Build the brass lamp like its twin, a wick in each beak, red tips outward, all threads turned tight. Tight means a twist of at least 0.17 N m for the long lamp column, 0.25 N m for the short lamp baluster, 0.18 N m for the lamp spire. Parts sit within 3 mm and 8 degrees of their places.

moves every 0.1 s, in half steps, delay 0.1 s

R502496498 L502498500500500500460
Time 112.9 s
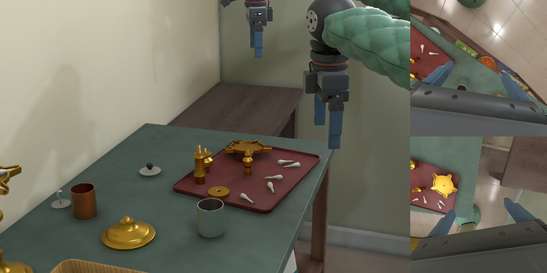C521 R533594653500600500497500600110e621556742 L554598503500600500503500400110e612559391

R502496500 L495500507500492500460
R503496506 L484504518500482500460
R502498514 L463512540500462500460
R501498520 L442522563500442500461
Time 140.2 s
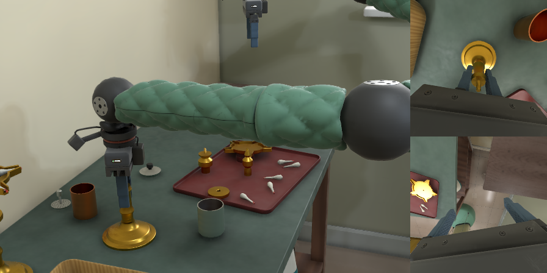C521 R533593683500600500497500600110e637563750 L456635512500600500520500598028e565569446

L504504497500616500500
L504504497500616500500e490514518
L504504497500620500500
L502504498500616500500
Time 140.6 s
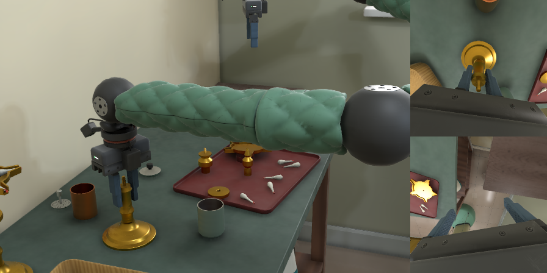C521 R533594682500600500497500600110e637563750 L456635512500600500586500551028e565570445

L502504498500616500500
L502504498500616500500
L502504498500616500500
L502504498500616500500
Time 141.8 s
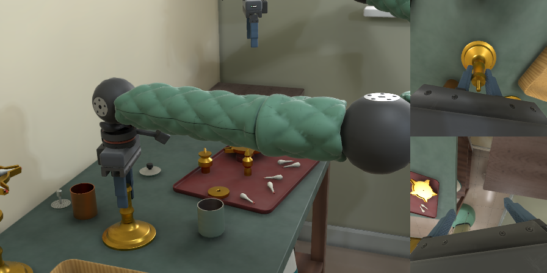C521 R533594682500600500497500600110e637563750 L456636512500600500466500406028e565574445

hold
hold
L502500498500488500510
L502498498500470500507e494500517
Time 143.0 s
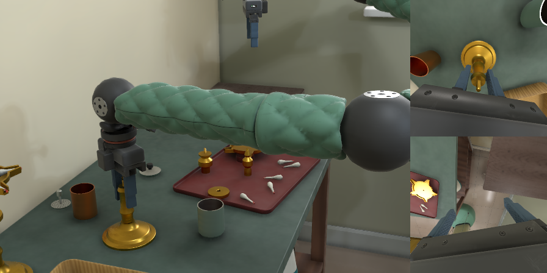C521 R533593682500600500497500600110e637563750 L456636511500600500573500431035e565572445

L504496499500396502500
L504494499500398502500
L504498497500396500500
L502500498500394500500
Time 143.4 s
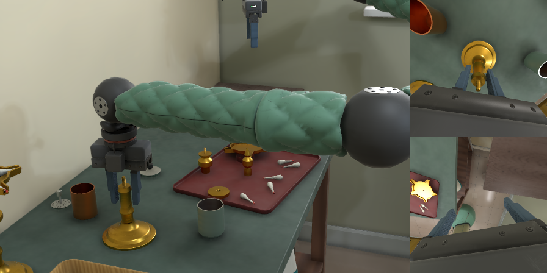C521 R533594682500600500497500600110e637563750 L456635512500600500600500497035e565571445

L502498498500396500500
L502498498502396500500
L502496498502396500500e493498519
L504498499500398500500
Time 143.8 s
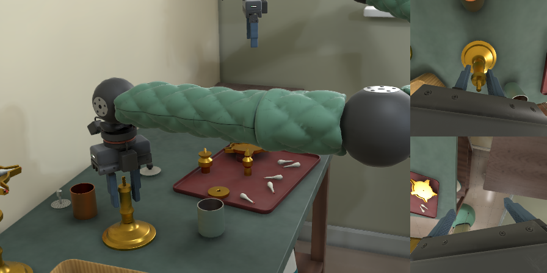C521 R533594682500600500497500600110e637563750 L456636511500600500575500566035e565570445

L502494500500406500500
L502496500500418500465
L502496498500446500500
L504498497500476500500
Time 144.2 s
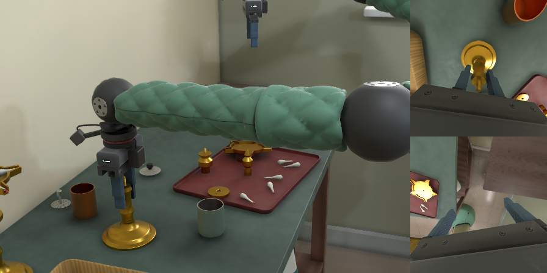C521 R533594682500600500497500600110e637563750 L456636512500600500519500598034e565569445

hold
hold
hold
hold
L502498498500544500500
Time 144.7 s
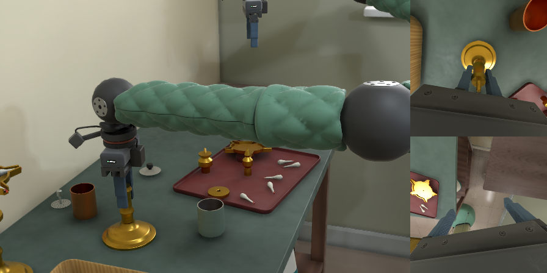C521 R533594682500600500497500600110e637563750 L456636512500600500517500599029e565569445

L502498498500586500500
L502498498500606502500
L502500498500608502500
L502500498500610500500
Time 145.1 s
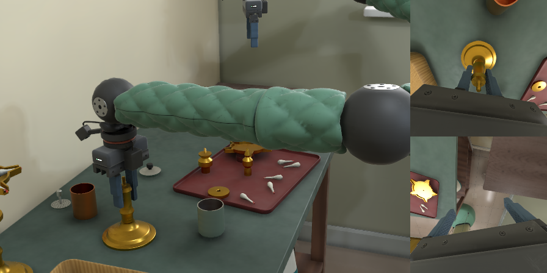C521 R533594682500600500497500600110e637563750 L456636512500600500574500567029e565570445

L504500497500610500500
L504502497500608502500e490508518
L502502498500610500500
L502502498500608500500
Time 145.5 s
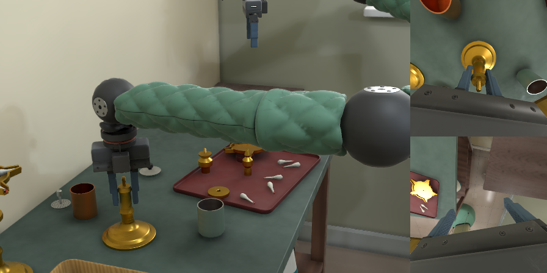C521 R533594683500600500497500600110e637563750 L456636512500600500600500495029e565571445

L502502498500608502500
L502504498500608502500
L502504498500608500500
L502504498500608502500
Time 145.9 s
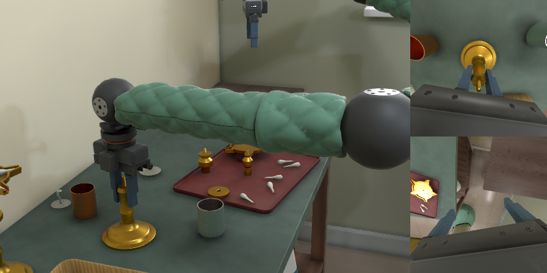C521 R533593682500600500497500600110e637563750 L456636511500600500567500426029e564572445

L502504500500608502500
L502504500500610500500
L502504500500606500500
L502504500500590500500e491510520
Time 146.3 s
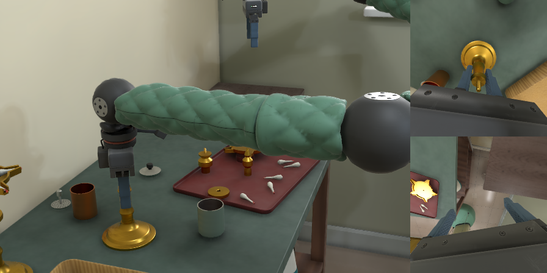C521 R533594682500600500497500600110e637563750 L456636511500600500498500400029e565573445

L502498498500480500500
hold
hold
hold
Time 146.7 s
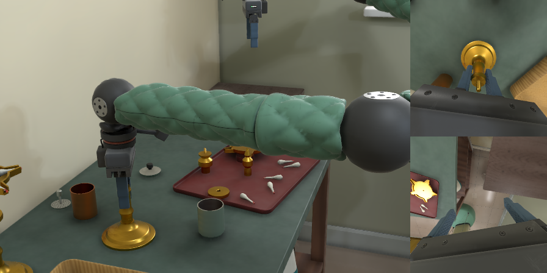C521 R532594682500600500497500600110e637563750 L455636511500600500506500400029e565573445

hold
L504496499500486500510
L504496499500470500507
L504496499500436500500
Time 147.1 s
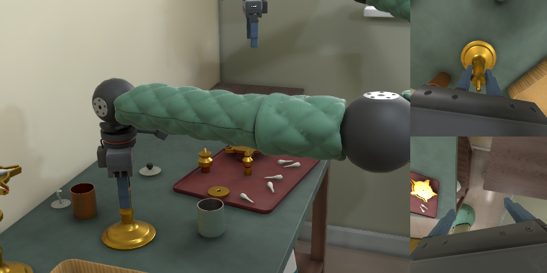C521 R533594682500600500497500600110e637563750 L456636512500600500516500401029e565573445

L504496497500408500500
L504496497500392500500
L502496498500390500500
L502496498502398500500
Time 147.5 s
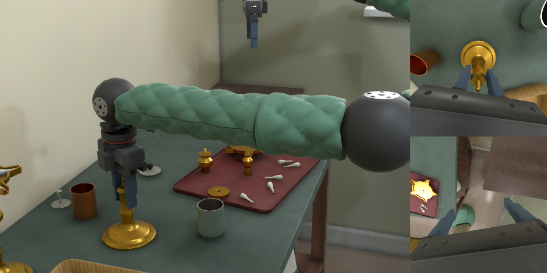C521 R533594682500600500497500600110e637563750 L456636511500600499576499435036e565573445

L502496498502416502464
L504498497500446502500
L504498499500476500500
L502498500
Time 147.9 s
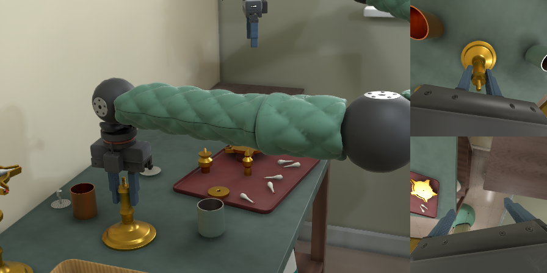C521 R533593682500600500497500600110e637563750 L456635511500600500596500472028e565573445

hold
hold
L502502498500514500500
L502506498500526500500
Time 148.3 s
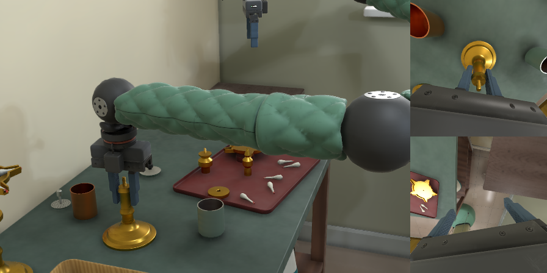C521 R533593682500600500497500600110e637563750 L456635511500600500594500467028e565573445

L502508498500536500500
L502510498500540500500
L502510498500540500500
L502510498500536500500
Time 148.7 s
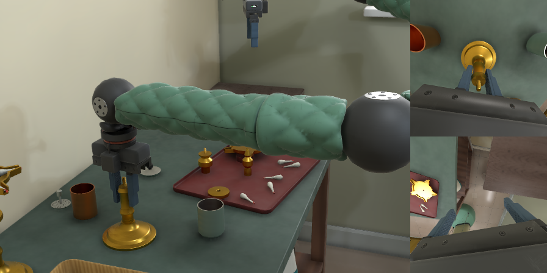C521 R533593683500600500497500600110e637563750 L456635511500600500585500447028e565573445

L502510498500532502500
L502510498500524502500
L502510498500514500500
hold
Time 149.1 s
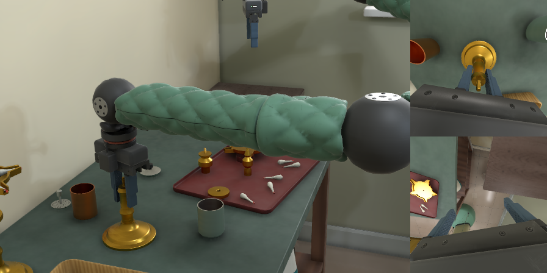C521 R533594682500600500497500600110e637563750 L456636511500600500575500434028e565573445

L504510499
hold
L504510499500504500500
L504512499500508500500
L504514497500512500500
L504514497500518500500
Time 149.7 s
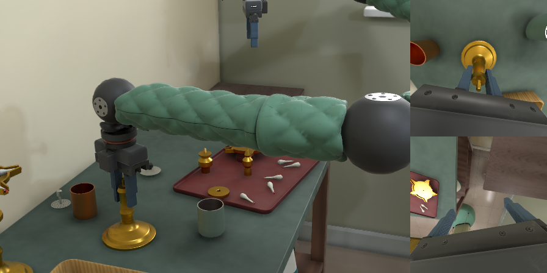C521 R533594682500600500497500600110e637563750 L456636511499600500573500432028e565574445

L504514497500522498500
L504514497500516498500
hold
hold
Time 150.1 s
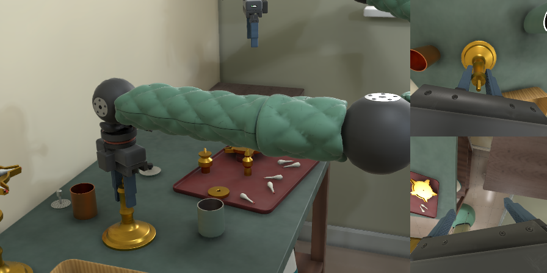C521 R533594682500600500497500600110e637563750 L456636511500600500567500425028e565574445

L504508497
L504500497500504500510
hold
hold
hold
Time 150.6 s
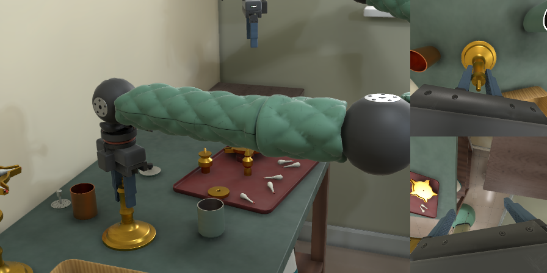C521 R532594682500600500497500600110e637563750 L456636511500600500566500425038e565574445

L504492499
L506478501500500500500
L511466507500496500524
L532474524500490500500e497490508
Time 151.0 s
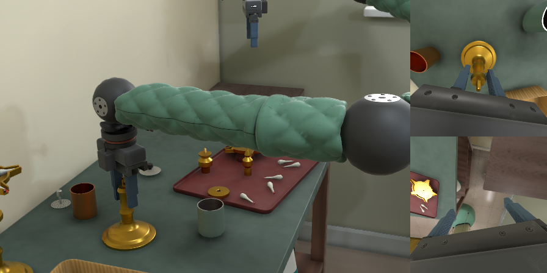C521 R533593682500600500497500600110e637563750 L456633512500600500566500425059e565572444

L555490545500482500500e500492502
L578510566500474500500
L592520578500470500500
L599526585500468500500
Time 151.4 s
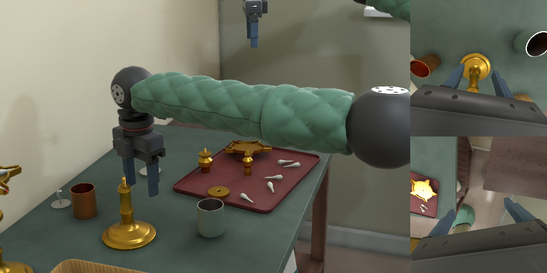C521 R533593683500600500497500600110e637563750 L468633522499600500576500435062e567570441

L601526587502466498500
L601528587502466498500
L599526585502468500500
L594526582500470500500
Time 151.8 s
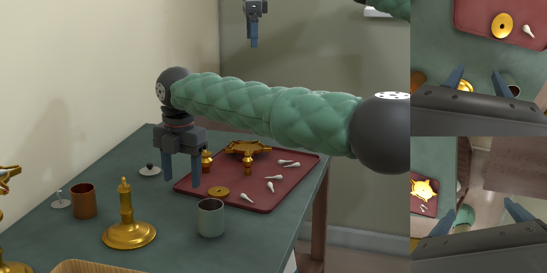C521 R533593683500600500497500600110e637563750 L489639541500600500589500455062e567572441

L580522567500474500500
L557524546502482498500e487514524
L529522522502490498500
L511514505
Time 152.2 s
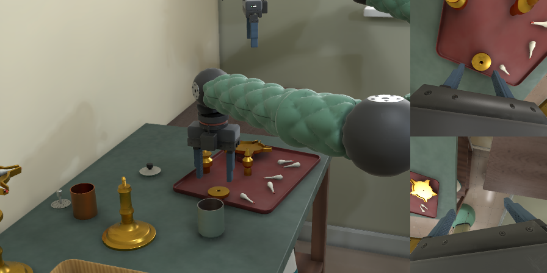C521 R533593683500600500497500600110e637562750 L503644553500600500595500470062e565574443

hold
hold
hold
L504512499
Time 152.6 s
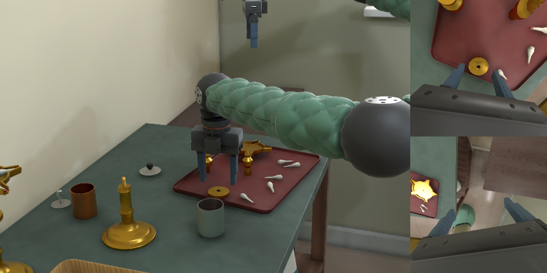C521 R533594682500600500497500600110e637563750 L503646553500600500596500470062e565574443

L504526499
L504536497
L502530498
L502516498
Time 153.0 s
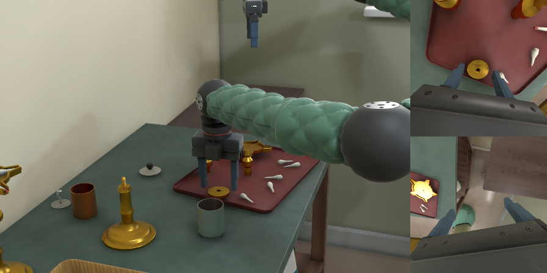C521 R533594683500600500497500600110e637563750 L504652553500600500596500470062e565578444

hold
hold
L502498500500500502460
L502498500500500502460
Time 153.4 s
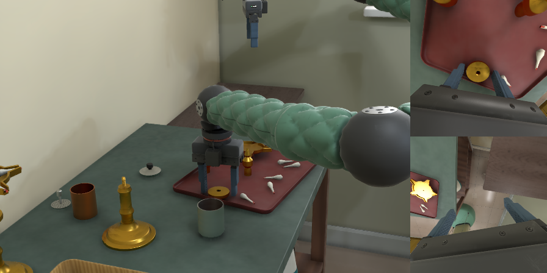C521 R533594682500600500497500600110e637563750 L504653553500600500596500470062e565578444

L502498498500500500460
L502496498500500500460
L502496498500500500490
L502496498500500500490
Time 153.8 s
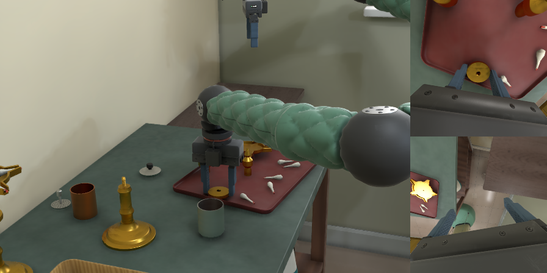C521 R533594682500600500497500600110e637563750 L504653553500600500596500470051e565578444

L502496498500500500490
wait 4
L502478498
L499456494500498500500
L481428480500484500500
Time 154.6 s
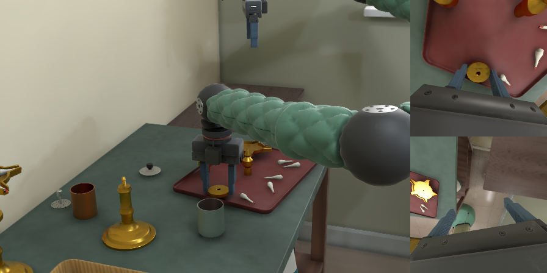C521 R532594682500600500497500600110e637563750 L503650553500600500596500471051e565576443

L460410461500468500500
L435410439500452500500
L419428425500440500500e502474500
L410436420500434500500e501472506
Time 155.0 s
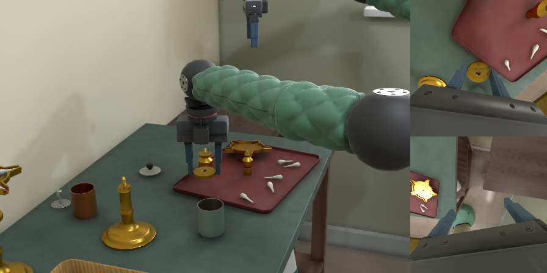C521 R533593682500600500497500600110e637563750 L491633542500600500600500502051e567569441

L412438420500434500500
L412434418500434502500
L412434418500434502500
L416438421498436502500
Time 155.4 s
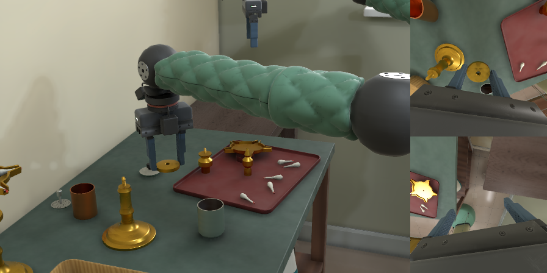C521 R533593682500600500497500600110e637564750 L470620524501600501585499553051e568563441

L416440423498438500500
L430462437500448500500
L449488453500462502500
L472514472498478502500
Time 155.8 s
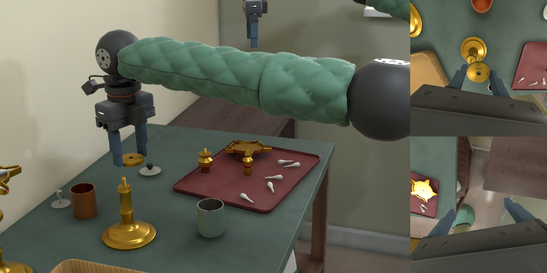C521 R532594683500600500497500600110e637564750 L457614513501600501564499577051e566561445

L490524489498492502500
L502518498
L504506497500500500500
hold
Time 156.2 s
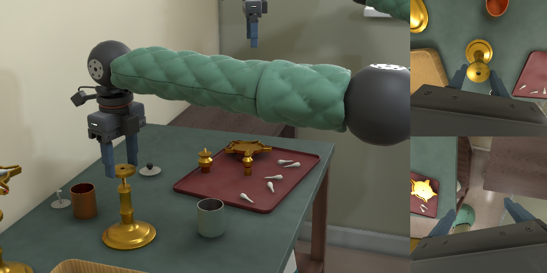C521 R533594682500600500497500600110e637564750 L455618511500600500561500579051e565562445

L502496500
L502496500
L502500502
L502504502
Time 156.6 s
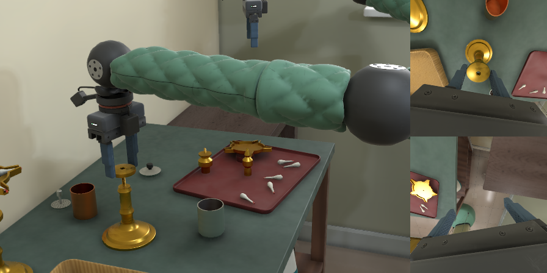C521 R533594682500600500497500600110e637564750 L455618511500600500561500579051e565563446

L502506502
L502508500
L504510499
L504510497
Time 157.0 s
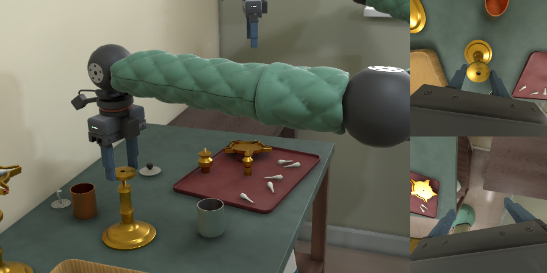C521 R533594682500600500497500600110e637564750 L455620512500600500561500579051e565564446

L504508497
L502510500
L502508500
L504508499
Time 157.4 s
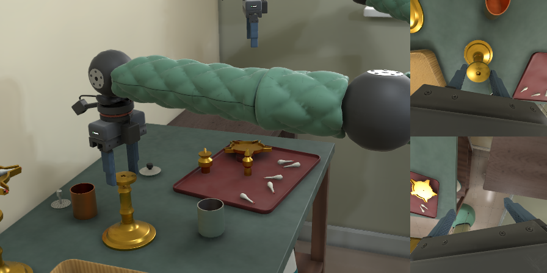C521 R533594682500600500497500600110e637564750 L455623512500600500561500579051e565565446

L504506497
L504506497
L502506498
L502506500
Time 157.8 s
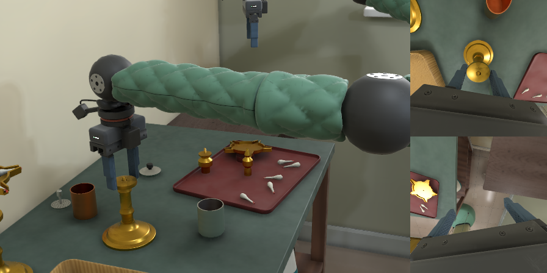C521 R533594682500600500497500600110e637564750 L455625512500600500561500579051e565566446

hold
hold
L504496497
hold
hold
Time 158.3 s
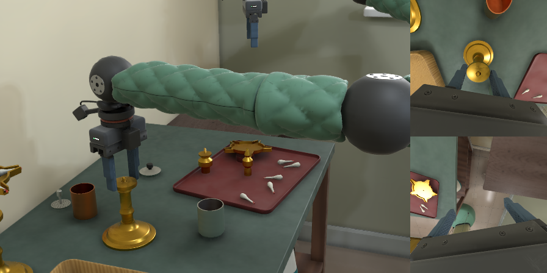C521 R532594682500600500497500600110e637564750 L455625512500600500561500579051e565566446

hold
hold
hold
L502498500500500500510
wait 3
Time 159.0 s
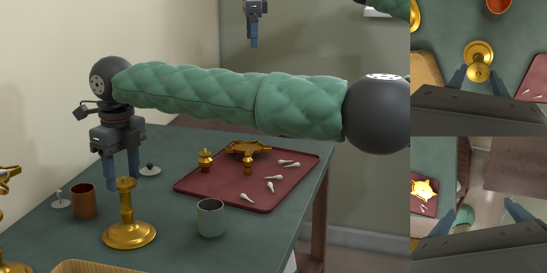C521 R533593682500600500497500600110e637564750 L455625512500600500561500579061e565566446

L504488497
L504470497
L509454509500498502488
L520448529500496502500
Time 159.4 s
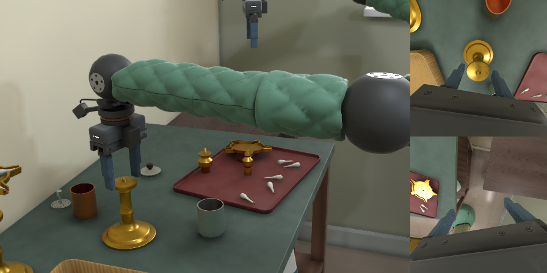C521 R532594682500600500497500600110e637564750 L456620513500600500561500580061e565564446

L534464558500492500500
L548492584500490500500
L559514603500488500500
L564524608502486498500
